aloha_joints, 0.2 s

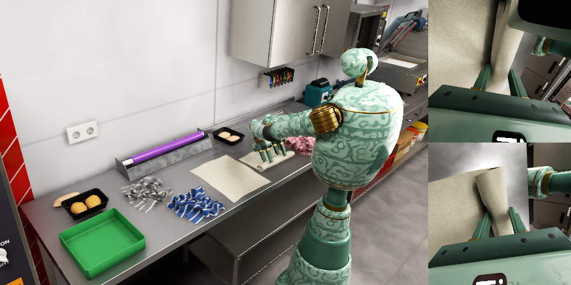R joints 53 -10 -52 28 100 -130 -11, 399 -38 35, -56 0 -83, -83 0 56, 40. L joints 58 3 -77 40 122 -122 -12, 403 82 35, -55 -1 -83, -83 1 55, 39. Torso joints 549. Base. Camera -657 1504 1105, 64 -60 -48, -67 -74 3
[1.004, 0.054, -1.339, 0.700, 2.136, -2.125, -0.212, 0.36, 0.926, -0.169, -0.904, 0.485, 1.750, -2.273, -0.194, 0.36, 0.549, 0.000, 0.000, 0.000]

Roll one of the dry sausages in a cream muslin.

[1.001, 0.056, -1.341, 0.705, 2.126, -2.115, -0.211, 0.33, 0.922, -0.171, -0.906, 0.480, 1.747, -2.267, -0.204, 0.34, 0.548, 0.000, 0.000, 0.000]
